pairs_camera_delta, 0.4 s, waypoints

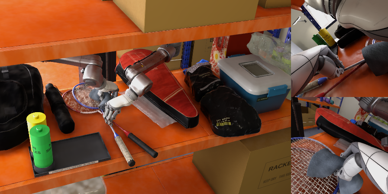R -193 14 1826, -17 72 67, 81 -28 51, 12, tips 15 28 135, 26 55 136, 7 56 138, -11 53 131. L -167 110 1693, -29 86 41, 79 -2 61, 0, tips 18 -45 133, 24 -55 136, 7 -55 136, -11 -54 131. Base. Camera 1064, 5 -83 -55

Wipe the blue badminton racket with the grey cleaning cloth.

R: position x=+10 y=-39 z=+73 rotation rx=+5.8 ry=-7.0 rz=+0.3 grip=-12 thumb thumb_x=+7 thumb_y=+51 thumb_z=-24 index index_x=-9 index_y=-28 index_z=-15 middle middle_x=-2 middle_y=-18 middle_z=-12 ring ring_x=+0 ring_y=-5 ring_z=-2 | L: position x=-1 y=+6 z=+4 rotation rx=+0.5 ry=-0.5 rz=-0.7 thumb thumb_x=-1 thumb_y=-2 thumb_z=-1 index index_x=-1 index_y=+4 index_z=-2 middle middle_x=-1 middle_y=+6 middle_z=-2 ring ring_x=+0 ring_y=+1 ring_z=+0 | base forward=+0 left=+0 turn_left=+0.0
